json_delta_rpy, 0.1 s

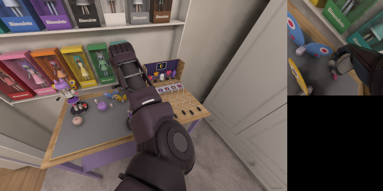R 465 -586 829, 0 0 -100, 71 -70 0, 25, tips 13 21 104, 20 58 105, 6 58 105, -8 34 55, -18 33 50. Base. Head -68 43. Camera 82 -111 1357, 27 -66 -70, -93 -38 -1

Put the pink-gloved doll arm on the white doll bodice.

{"arm": {"position": {"x": 0.0, "y": -0.1, "z": -0.3}, "grip": 0.22, "thumb": {"thumb_x": 0.0, "thumb_y": 5.0, "thumb_z": -0.7}, "index": {"index_x": -0.3, "index_y": -2.5, "index_z": -0.3}, "middle": {"middle_x": 0.0, "middle_y": -2.0, "middle_z": -0.7}}}
